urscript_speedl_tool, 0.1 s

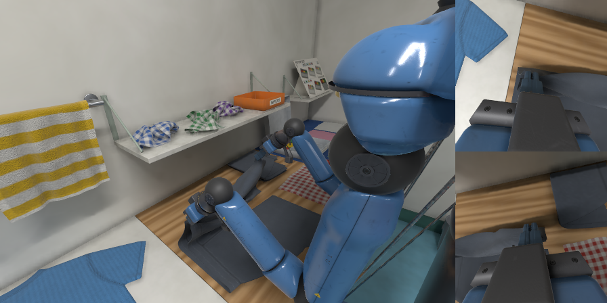R 111 415 857, -52 71 48, 68 0 74, 4. L -152 487 562, -49 75 44, 67 0 74, 3. Base. Camera 1408, -3 41 91, 100 6 0

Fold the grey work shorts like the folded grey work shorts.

speedl(in_tool([-0.026, -0.002, -0.034, 0.00, 0.00, 0.00]), a=5) # right
rq_move(247) # right
speedl(in_tool([-0.019, 0.000, -0.016, 0.00, 0.00, 0.00]), a=5) # left
rq_move(238) # left
set_base([0.000, 0.000, 0.00])
